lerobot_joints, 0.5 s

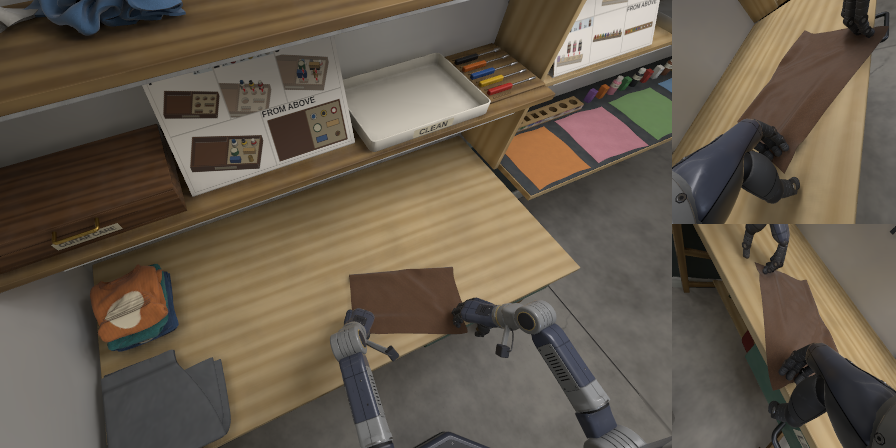R joints -15 9 17 89 14 -71 -33, 474 -150 18, -9 -5 -99, 87 49 -10, 41, tips 15 19 125, 21 74 126, 5 74 125, -12 75 122, -28 77 109. L joints 18 36 -34 57 39 -63 -40, 586 138 19, -7 7 -100, -71 70 9, 41, tips 15 -18 125, 21 -75 125, 4 -74 125, -13 -75 122, -28 -77 109. Torso joints 677. Base. Camera 338 322 1063, 50 -22 -84, -42 -91 -1
{"right_j1.pos": -15.2, "right_j2.pos": 8.9, "right_j3.pos": 17.1, "right_j4.pos": 88.9, "right_j5.pos": 14.2, "right_j6.pos": -71.0, "right_j7.pos": -33.4, "right_grip.pos": 42, "right_thumb_x.pos": 14.9, "right_thumb_y.pos": 18.8, "right_thumb_z.pos": 124.7, "right_index_x.pos": 20.9, "right_index_y.pos": 74.4, "right_index_z.pos": 125.6, "right_middle_x.pos": 4.7, "right_middle_y.pos": 74.3, "right_middle_z.pos": 125.3, "right_ring_x.pos": -12.4, "right_ring_y.pos": 74.8, "right_ring_z.pos": 121.6, "right_little_x.pos": -27.9, "right_little_y.pos": 76.5, "right_little_z.pos": 109.0, "left_j1.pos": 18.3, "left_j2.pos": 36.5, "left_j3.pos": -34.2, "left_j4.pos": 56.9, "left_j5.pos": 39.1, "left_j6.pos": -62.8, "left_j7.pos": -39.7, "left_grip.pos": 43, "left_thumb_x.pos": 15.2, "left_thumb_y.pos": -18.5, "left_thumb_z.pos": 124.8, "left_index_x.pos": 20.8, "left_index_y.pos": -74.5, "left_index_z.pos": 125.3, "left_middle_x.pos": 4.2, "left_middle_y.pos": -74.5, "left_middle_z.pos": 125.1, "left_ring_x.pos": -12.7, "left_ring_y.pos": -74.9, "left_ring_z.pos": 121.6, "left_little_x.pos": -27.9, "left_little_y.pos": -76.9, "left_little_z.pos": 109.0, "t1.pos": 676.9, "forward.pos": 0.0, "left.pos": 0.0, "turn_left.pos": 0.0}

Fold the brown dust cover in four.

{"right_j1.pos": -15.1, "right_j2.pos": 9.0, "right_j3.pos": 17.1, "right_j4.pos": 88.6, "right_j5.pos": 14.1, "right_j6.pos": -71.1, "right_j7.pos": -33.4, "right_grip.pos": 42, "right_thumb_x.pos": 14.9, "right_thumb_y.pos": 18.5, "right_thumb_z.pos": 124.7, "right_index_x.pos": 21.9, "right_index_y.pos": 74.4, "right_index_z.pos": 124.6, "right_middle_x.pos": 3.7, "right_middle_y.pos": 75.3, "right_middle_z.pos": 125.3, "right_ring_x.pos": -12.4, "right_ring_y.pos": 74.9, "right_ring_z.pos": 121.6, "right_little_x.pos": -27.9, "right_little_y.pos": 76.7, "right_little_z.pos": 109.0, "left_j1.pos": 23.1, "left_j2.pos": 28.4, "left_j3.pos": -34.8, "left_j4.pos": 68.2, "left_j5.pos": 32.5, "left_j6.pos": -66.0, "left_j7.pos": -34.3, "left_grip.pos": 43, "left_thumb_x.pos": 15.1, "left_thumb_y.pos": -17.9, "left_thumb_z.pos": 124.7, "left_index_x.pos": 20.9, "left_index_y.pos": -74.3, "left_index_z.pos": 125.4, "left_middle_x.pos": 4.2, "left_middle_y.pos": -74.5, "left_middle_z.pos": 125.2, "left_ring_x.pos": -12.6, "left_ring_y.pos": -74.9, "left_ring_z.pos": 121.6, "left_little_x.pos": -27.8, "left_little_y.pos": -76.4, "left_little_z.pos": 109.0, "t1.pos": 676.6, "forward.pos": -0.1, "left.pos": 0.1, "turn_left.pos": 0.0}
